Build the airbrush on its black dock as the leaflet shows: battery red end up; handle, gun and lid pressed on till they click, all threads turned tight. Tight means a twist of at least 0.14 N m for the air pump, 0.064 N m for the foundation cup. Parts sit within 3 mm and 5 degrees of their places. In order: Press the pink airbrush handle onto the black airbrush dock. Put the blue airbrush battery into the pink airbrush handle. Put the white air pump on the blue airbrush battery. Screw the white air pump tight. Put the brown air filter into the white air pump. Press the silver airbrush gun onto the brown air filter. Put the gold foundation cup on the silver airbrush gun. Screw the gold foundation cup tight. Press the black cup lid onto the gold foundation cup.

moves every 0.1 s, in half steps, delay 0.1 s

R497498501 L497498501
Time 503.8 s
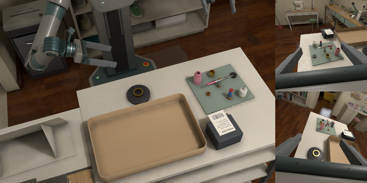C553 R454759499589544513525477406128e349791529 L581758560508536407402487486128e585806666

B505501497
B516503491
B527506485
R503504492 B531507483
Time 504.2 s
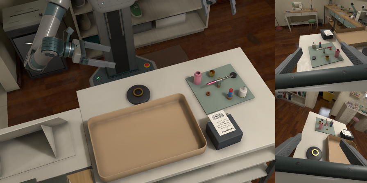C553 R452759496589544511523477406128e348791527 L581757555506536407402487488128e586806662

B526506486
B513503493
hold
hold
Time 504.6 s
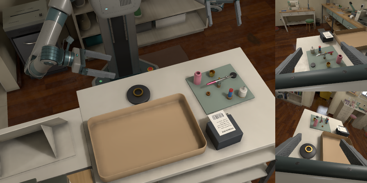C553 R453760486589544509521478405128e349791521 L583758540503537407401486491128e592806647

hold
hold
hold
hold
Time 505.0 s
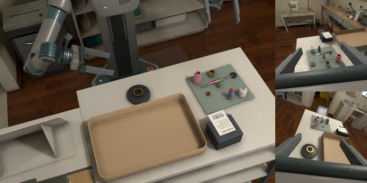C553 R452760487590544509520478405128e349791522 L582758542503536407401487491128e591806647

hold
hold
hold
hold
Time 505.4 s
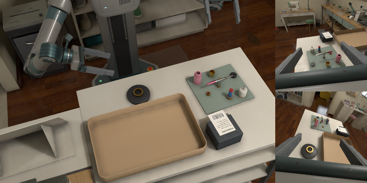C553 R452759488590544509520477405128e349791522 L582757542503536407401487491128e591806647

hold
hold
R475498498 L492512480510498501472
R454498492 L485526457523496502500
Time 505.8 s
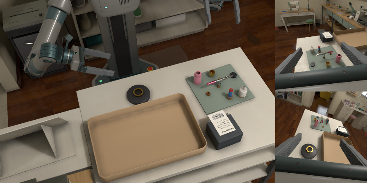C553 R452759487589544509520478405128e349791522 L582758542503536407401486491123e591806647

R435498486 L472540440531494502500
R429500484 L460546438535492502500
R433498485 L450548442537492502500
R445498487 L447546450537492502500
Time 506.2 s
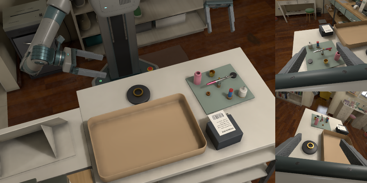C553 R443759485590544509520477405128e344790524 L578764532506552415402487486100e600794641

R458498492 L447544456535492502500e524432388
R470498496 L449544459535492502500e496474359
R480498497 L441550450539492503500e472496330
L434556441546492503500e461490319
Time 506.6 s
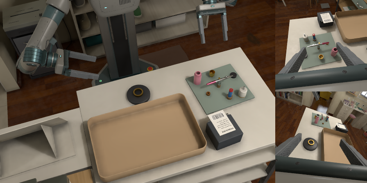C553 R436759483590544509520478405128e339789526 L570772524509568427403490478100e605782625

L429564435550490503500e462464328
L430570433554490502500e466440347
R499498504 L436580440552490501500e471436376
L447584450548490502500e475438402
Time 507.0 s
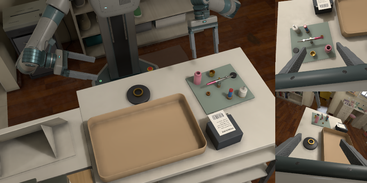C553 R435760483589544509520478405128e339789526 L558784513511586450404495471100e599778597

L463580466533494503500e485454444
L481566483518496502500e500468481
L491544495e504484499
Le506494506
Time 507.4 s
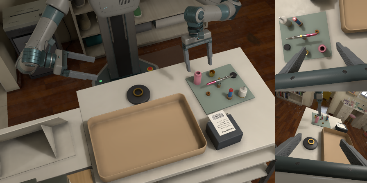C553 R435760483590544509520478405128e338789526 L553796507512594468406501467100e596769585

hold
hold
hold
hold
hold
